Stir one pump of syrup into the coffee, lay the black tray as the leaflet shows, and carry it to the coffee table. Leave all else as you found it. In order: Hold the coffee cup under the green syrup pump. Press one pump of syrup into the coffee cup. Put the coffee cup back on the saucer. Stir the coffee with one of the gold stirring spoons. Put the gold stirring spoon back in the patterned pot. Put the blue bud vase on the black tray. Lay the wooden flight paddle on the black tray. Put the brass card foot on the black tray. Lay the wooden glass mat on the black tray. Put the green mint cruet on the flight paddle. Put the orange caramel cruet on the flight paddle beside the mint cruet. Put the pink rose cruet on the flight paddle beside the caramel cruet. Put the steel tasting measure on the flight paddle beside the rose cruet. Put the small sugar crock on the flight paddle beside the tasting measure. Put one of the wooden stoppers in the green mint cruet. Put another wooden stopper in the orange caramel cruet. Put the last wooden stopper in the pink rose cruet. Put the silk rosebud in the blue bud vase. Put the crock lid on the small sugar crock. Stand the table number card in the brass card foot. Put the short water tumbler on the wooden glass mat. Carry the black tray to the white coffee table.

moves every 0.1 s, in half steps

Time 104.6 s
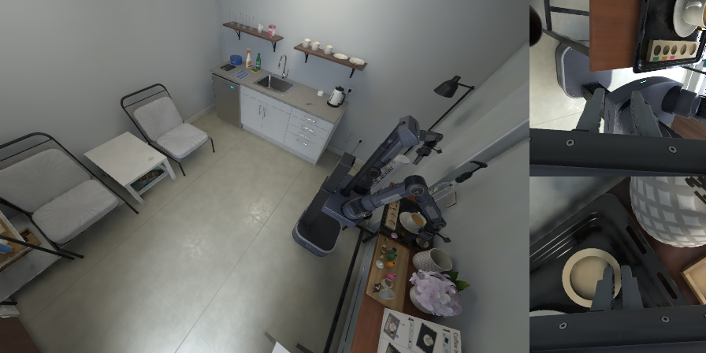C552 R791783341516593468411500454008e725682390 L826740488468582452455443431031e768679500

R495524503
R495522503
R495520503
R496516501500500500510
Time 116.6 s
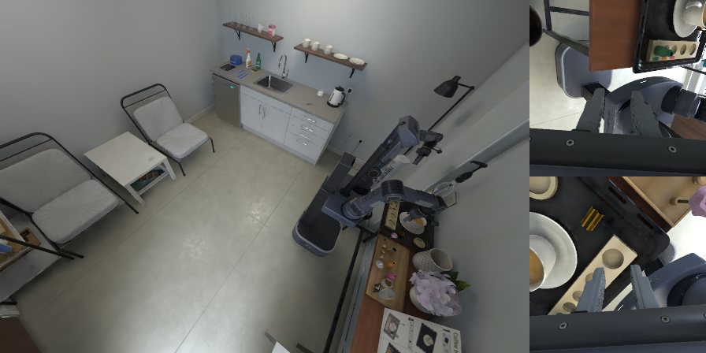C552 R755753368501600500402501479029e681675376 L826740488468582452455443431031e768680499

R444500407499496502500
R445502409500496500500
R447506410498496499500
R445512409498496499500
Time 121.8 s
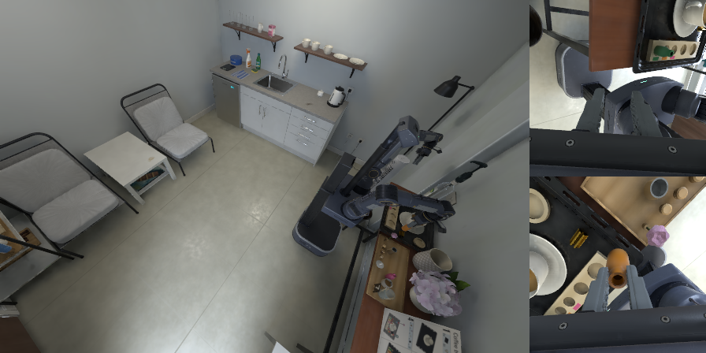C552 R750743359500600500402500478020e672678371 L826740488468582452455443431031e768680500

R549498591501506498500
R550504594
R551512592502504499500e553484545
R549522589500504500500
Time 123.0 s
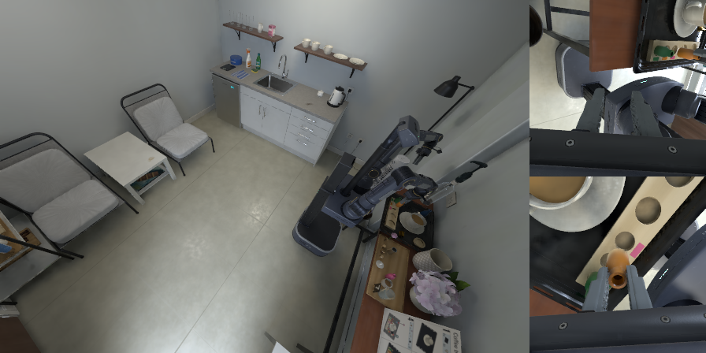C552 R781766413500600500401500487020e708676400 L826740488468582452455443431031e768679500

R521532540501502498500
R510516519
hold
R498498499
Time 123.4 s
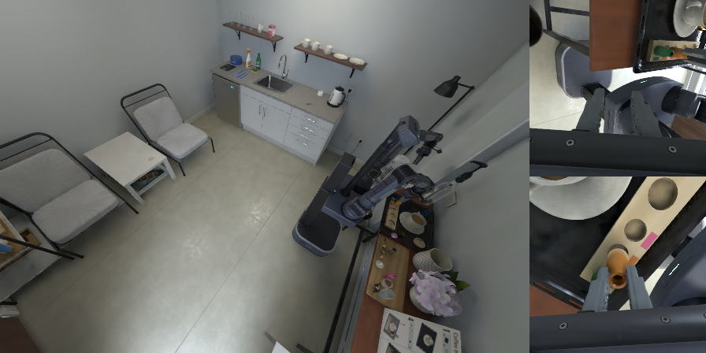C552 R783769416501600500401501488020e712677404 L826740488468582452455443431031e768679500

hold
hold
hold
R497498497
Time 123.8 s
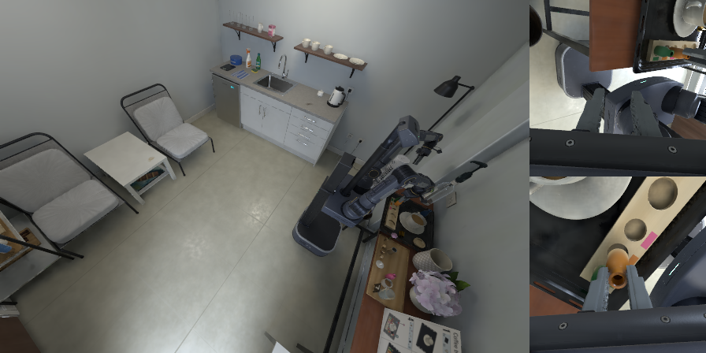C552 R783769417501600500401501488020e712677404 L826740488468582452455443431031e768679500

hold
hold
hold
R496508499
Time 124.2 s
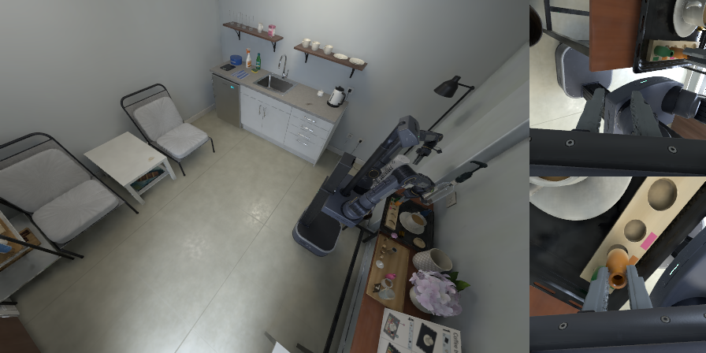C552 R783769416501600500401501488020e712677404 L826740488468582452455443431031e768679500

R497518497
R499522498
R498522499
R496520499
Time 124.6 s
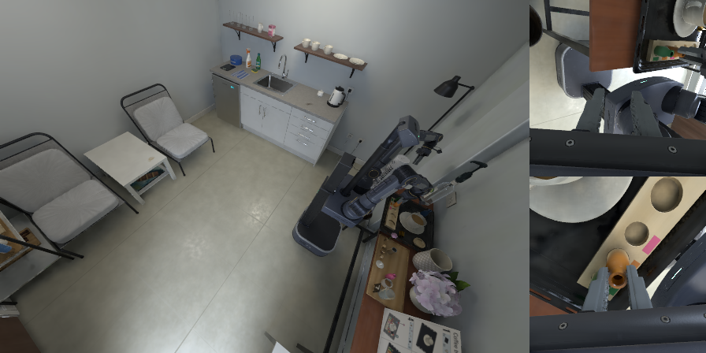C552 R783774416500600500401500488020e714678405 L826740488468582452455443431031e768679500

R496516499
R496510499
hold
hold
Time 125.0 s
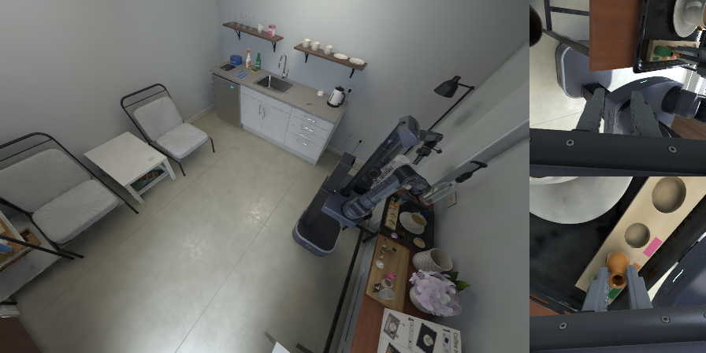C552 R783776416501600500401501488020e715678405 L826740488468582452455443431031e768679500

R498500499500500500510
R498500499500500500509
hold
hold
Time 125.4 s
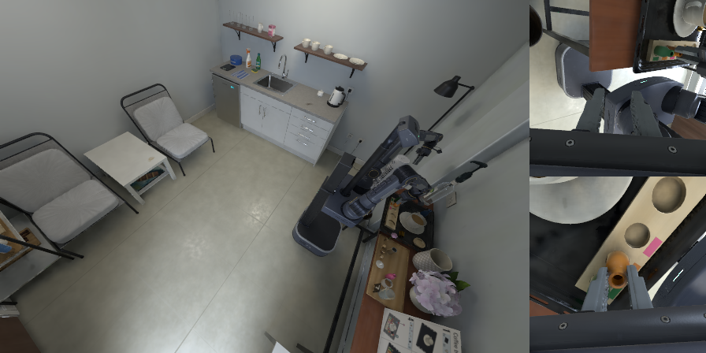C552 R783776416500600500401500488028e715678405 L826740488468582452455443431031e768679500

hold
hold
R496494499
R496476499
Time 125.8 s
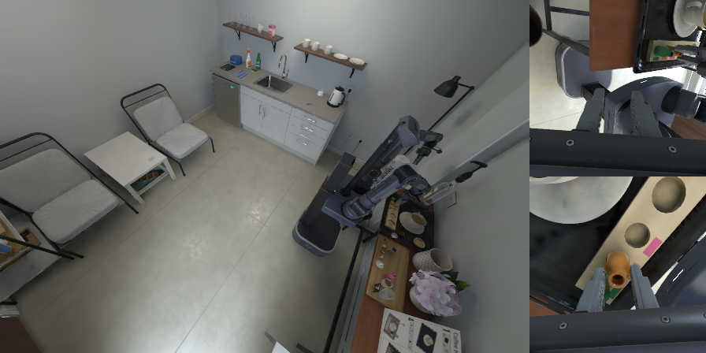C552 R783775416500600500401500488029e715678405 L826740488468582452455443431031e768679500

R495458495
R479452470498498499500
R464454441494496498500
R451460419492494498500
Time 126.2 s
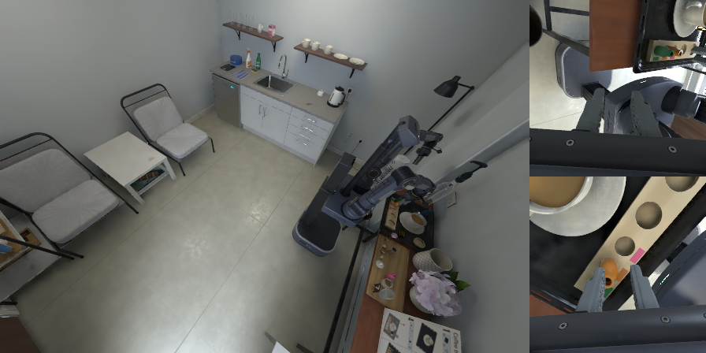C552 R778765408501600498401501486029e708676400 L826740488468582452455443431031e768679500

R446466412492494498500
R445470409492492498500
R444472407492492498500
R444476405492492498500
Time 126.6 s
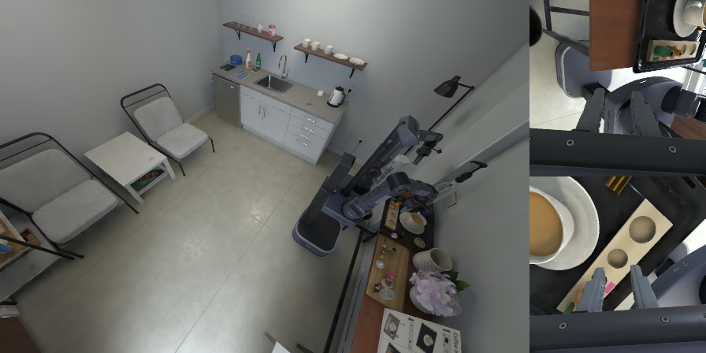C552 R767759388504600493402502480029e693673388 L826740488468582452455443431031e768679500

R445478407490492497500
R444482407490494499500
R444486405490492499500
R444492405490492497500
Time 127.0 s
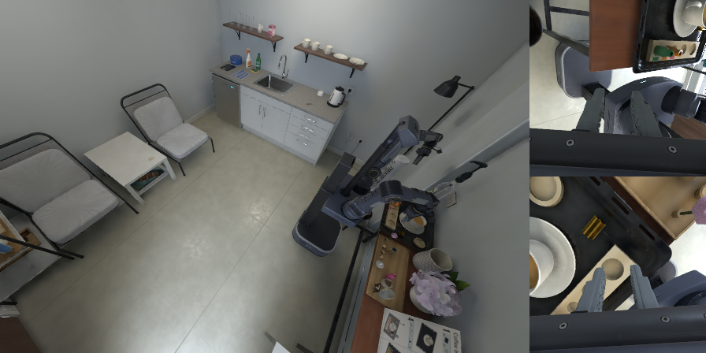C552 R757756370505599487403502475029e678676376 L826740488468582452455443431031e768679499

R444496405490492497500
R444496407488492497500
R445498407488492497500e433534456
R444500405488492497500
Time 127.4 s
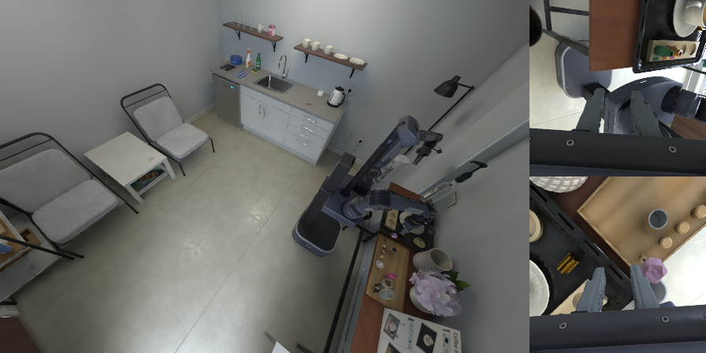C552 R744756348509598480405503468029e663682366 L826740488468582452455443431031e768679499

R446502405490490499500
R444506407490492499500
R445508407490492497500e445536482
R447512408490492497500e451536483
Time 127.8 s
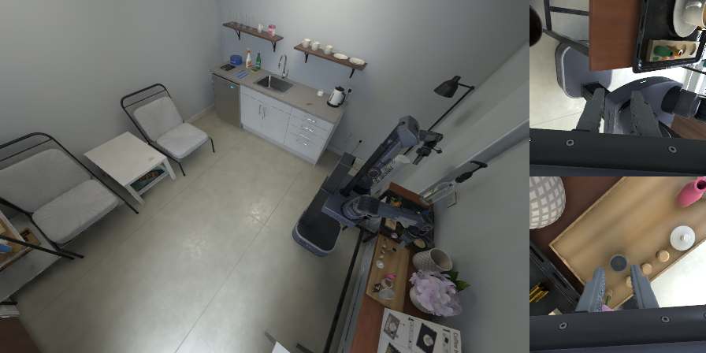C552 R732757327512596475408502462029e650690361 L826740488468582452455443431031e768680499

R447516408490494497500e457530489
R445520407490494497500e462526494
R445524407492494498500e469526494
R447526410492494498500e473526491
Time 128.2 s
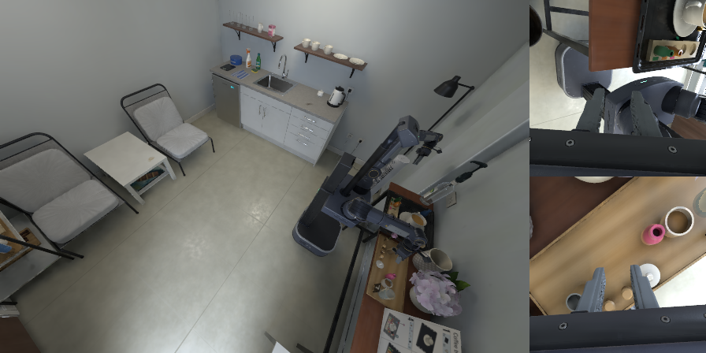C552 R720763308515594470410501457029e642696358 L826740488468582452455443431031e768679499

R450522415492494498500e476526490
R460518432494496498500e482522489
R470514449494498498500e488518491
R484506475
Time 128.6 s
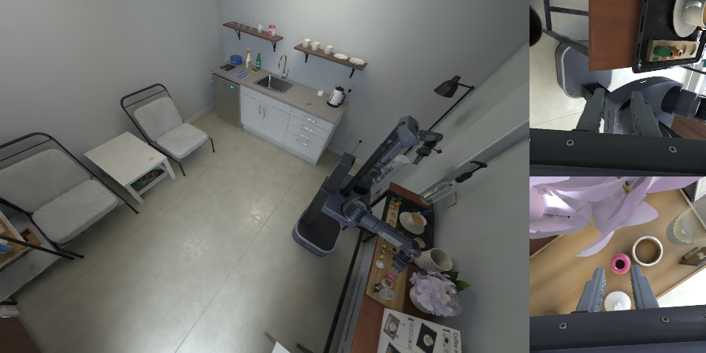C552 R713767294517593467411500454029e638701356 L825740487468582452455443431031e768680500

hold
hold
hold
R500498500
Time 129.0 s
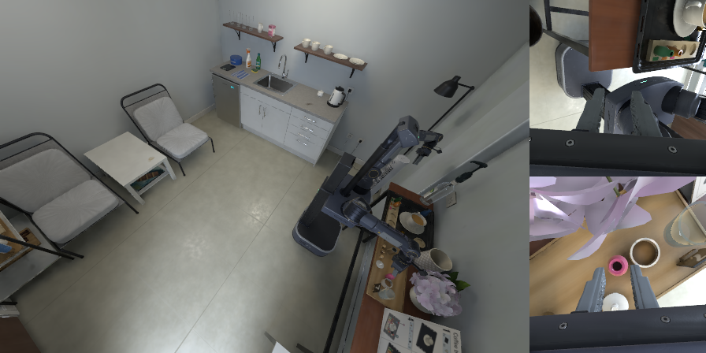C552 R713767294517593467411500455029e637702356 L826740487468582452455443431031e768679500

hold
R501504498
R503512497
R505520495
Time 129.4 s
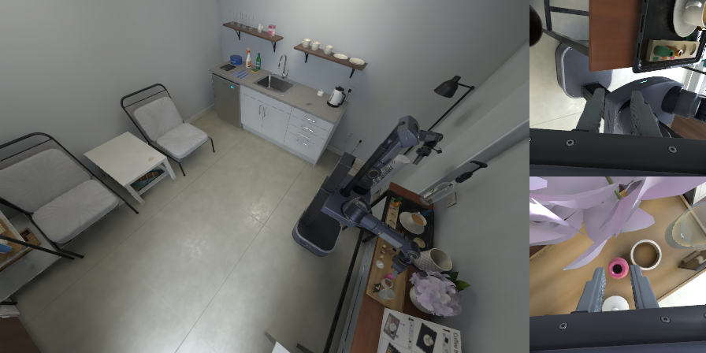C552 R713769293517593467411500455029e638702355 L826740487468582452455443431031e768679500

R506524493
R504524493
R504522493
R501516496
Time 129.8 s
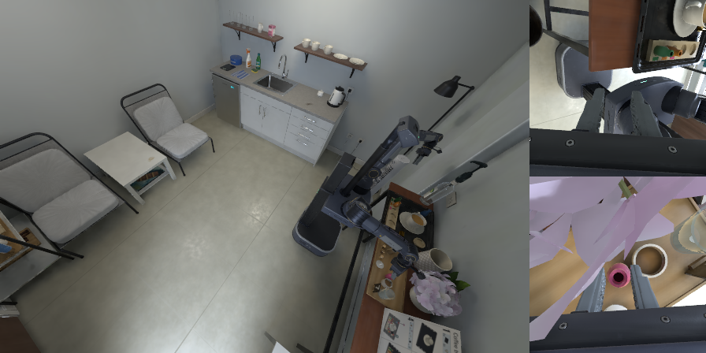C552 R714774291517593467411500455029e640702353 L826740487468582452455443431031e768679500

R500506500
hold
hold
R498498499500498500471
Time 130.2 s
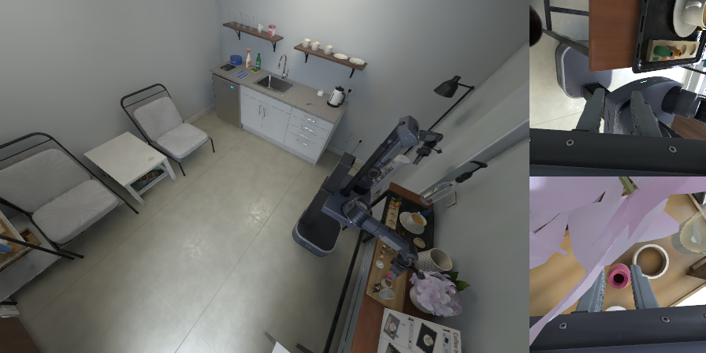C552 R714774291517593467411500455029e640702352 L826740487468582452455443431031e768679500

hold
R499498502500500500500
hold
hold
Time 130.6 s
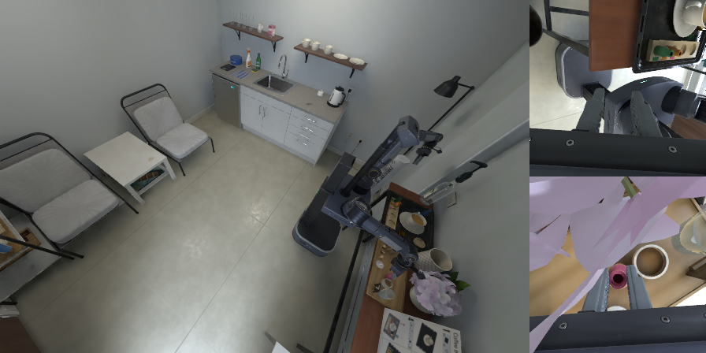C552 R715774291517593467411500454019e640702352 L826740487468582452455443431031e768679500

hold
R497488505
R493470511
R501454527e494488521
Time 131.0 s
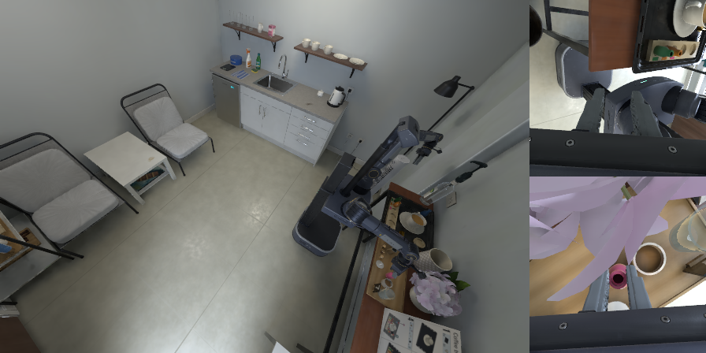C552 R714770293517593467411500454019e640701354 L826740487468582452455443431031e768680500

R518446550500502500500e502482525
R532444566e510476523
R542442577499504502500e513476520
R546446578e517480513
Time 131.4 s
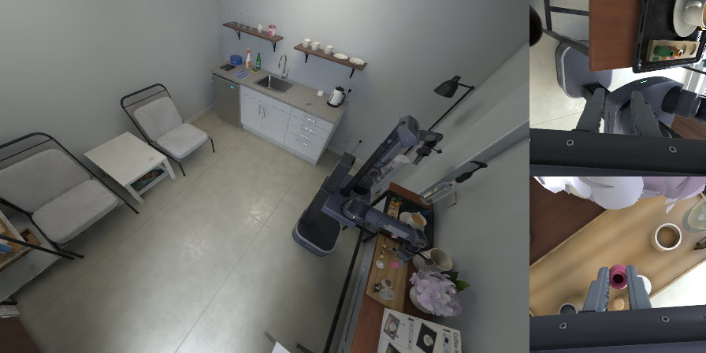C552 R722758307516593466410499456019e641697359 L826740487468582452455443431031e768679500

R547450580502504501500e521482507
R547452580502504499500e523480506
R549458583501504498500e528478505
R550466587500504500500e534476505
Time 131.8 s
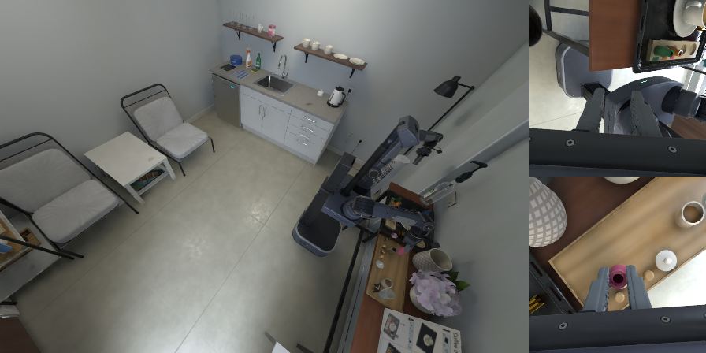C552 R732749324515593465409500459019e646692361 L826740487468582452455443431031e768679500

R551472592500504500500e542474507
R549480589502504501500e545470510
R551488592502504501500
R550494594501504498500
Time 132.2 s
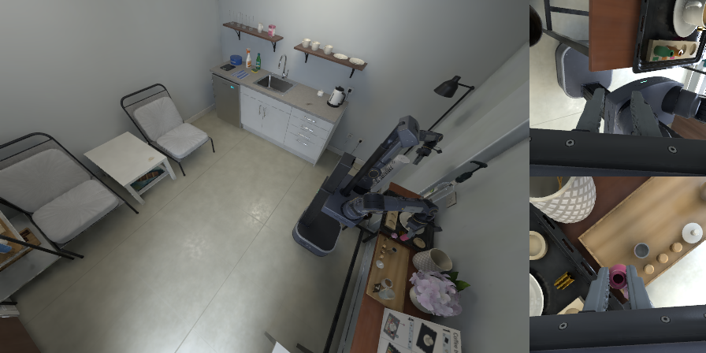C552 R744745344513593465408499462019e656686363 L826740487469582452455443431031e768679500

R548498595501504498500
R546502593500504500500
R549506591500504500500
R549514591502504499500
